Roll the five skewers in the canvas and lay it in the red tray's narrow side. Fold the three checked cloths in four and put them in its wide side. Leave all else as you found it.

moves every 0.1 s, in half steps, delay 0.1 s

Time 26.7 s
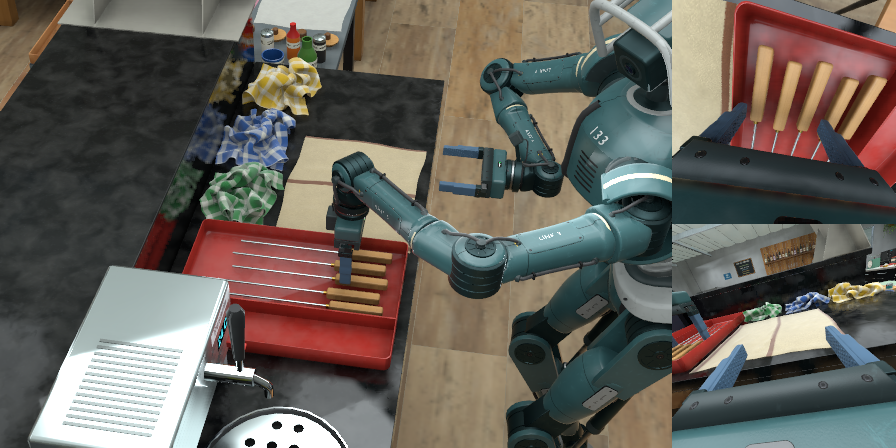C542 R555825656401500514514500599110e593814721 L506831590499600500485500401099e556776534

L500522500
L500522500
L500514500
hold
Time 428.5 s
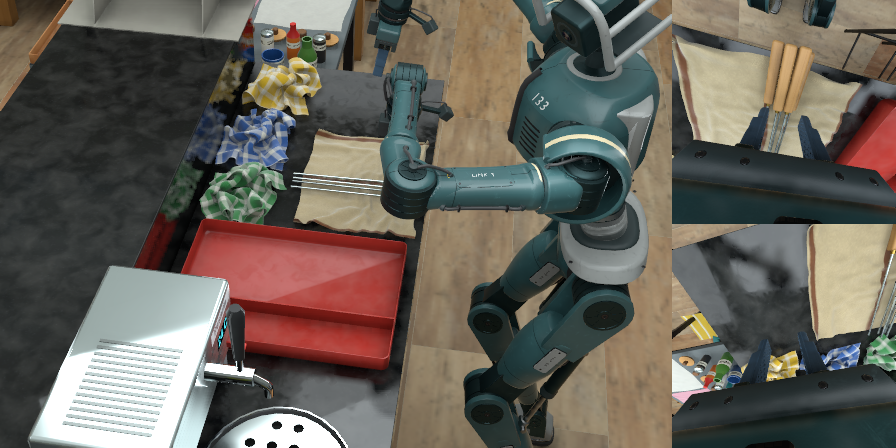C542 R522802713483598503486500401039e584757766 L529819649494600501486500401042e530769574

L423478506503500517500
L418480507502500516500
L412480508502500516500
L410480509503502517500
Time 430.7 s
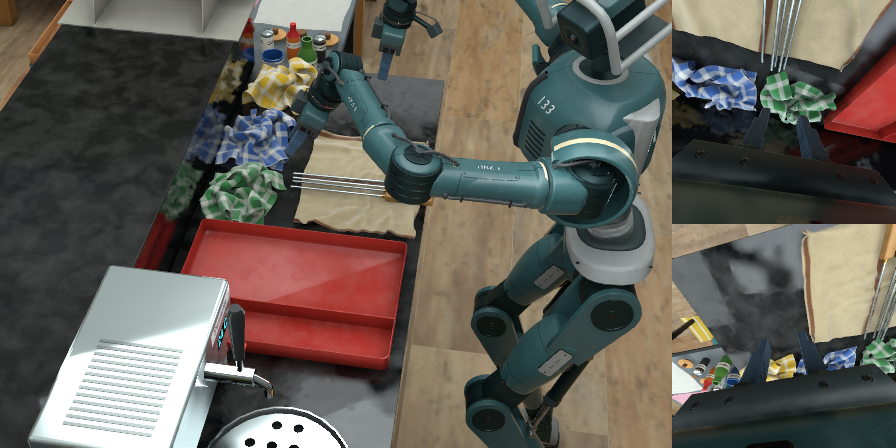C542 R526802709483599503486500401039e587756762 L477806648454588506486500401039e532764577

B469531499
B467532499
B468531499
B471528499
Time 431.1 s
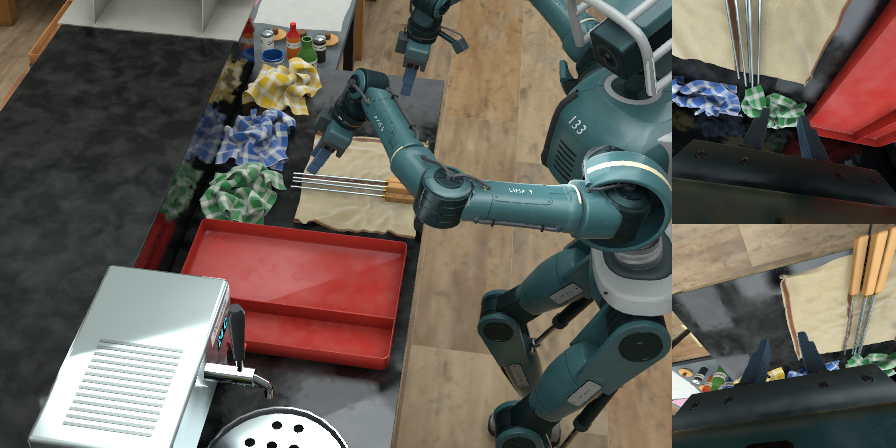C542 R538802694483598503485500401039e598756748 L489806633453588507486500401039e543764563

B475524499
B481518500
B489511500
hold
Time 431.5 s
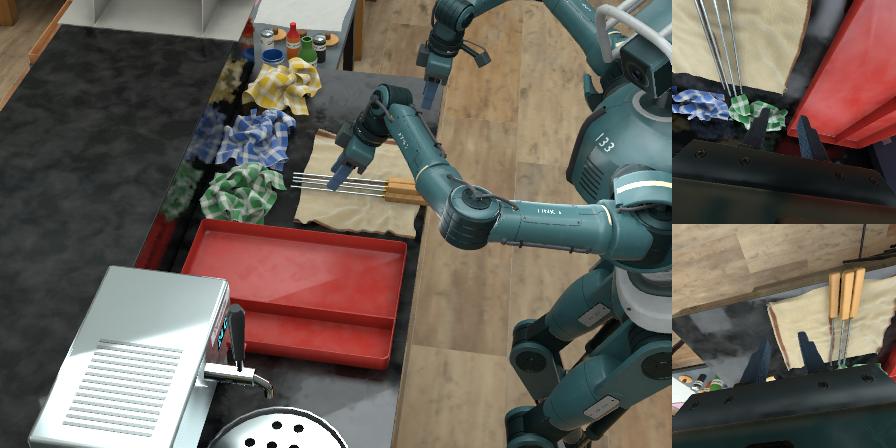C542 R547802682483598503485501401039e608756735 L498806621453588507485500401039e553764550

hold
hold
hold
hold
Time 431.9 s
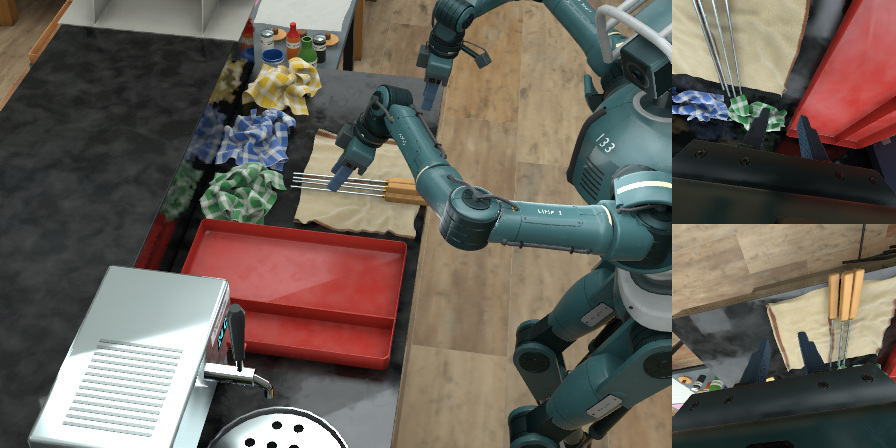C542 R547802683483598503485500401039e609756735 L498806622453588507485500401039e553764550

hold
hold
R497506491499500497507 L497504501
R493510478499500494513 L494508501
R488516468499500494500 L489512502
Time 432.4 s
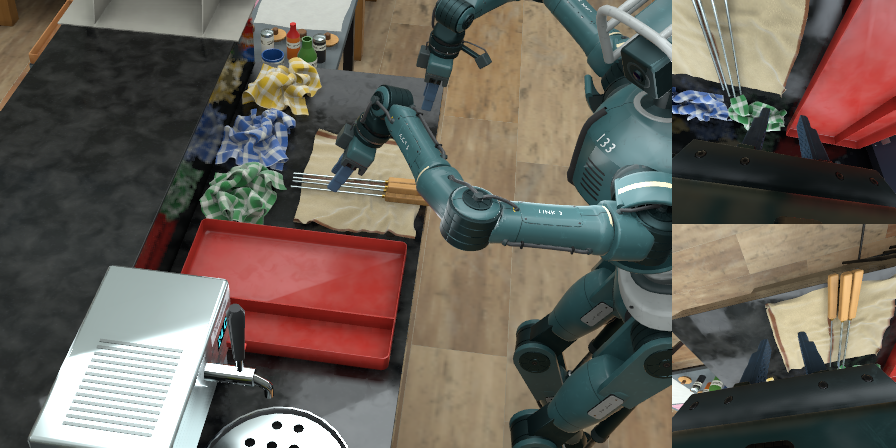C542 R547803682484599503485500401040e608756734 L498806622453588507485500401039e553765550

R484518463499500494510 L486512503
R483520457499500494500 L488514504
R481524453498500492506 L486516503
R480526450 L483518503
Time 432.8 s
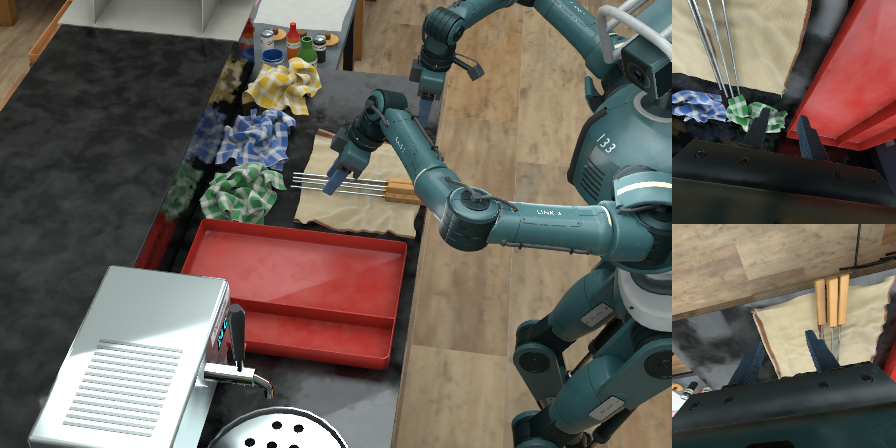C542 R544806673488599502485500401059e600756729 L495809622454588507485500401039e553766551

R479526449499500494506 L482520502
R480526450499498494500e459500460 L483520503
R482528452497498493506 L481520504
R483526457497500493500 L481520504
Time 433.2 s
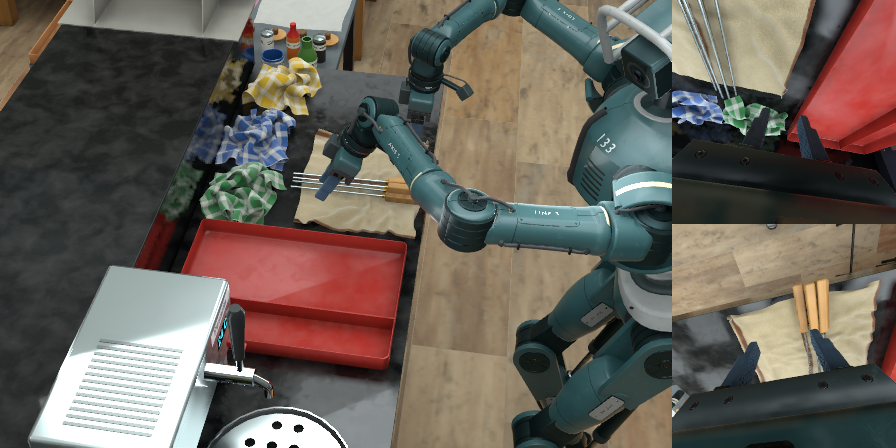C542 R540812664493600501485500401071e591757720 L492813623454588507485500401039e552769553

R484526460499500494506 L481520504
R488524468499500494500 L482518505
R492522476499500494500 L483518503500500500497
R494522484 L483518503
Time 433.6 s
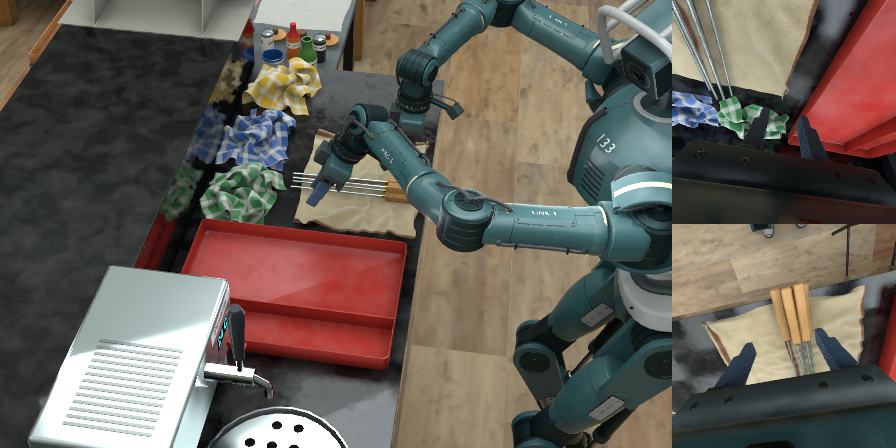C542 R537818654499600500486500401083e584760713 L487818623454588506485500401039e552771556

R495522487 L483518503
R495522489 L485514504
R497522491 L488512504
R498518492 L492510502
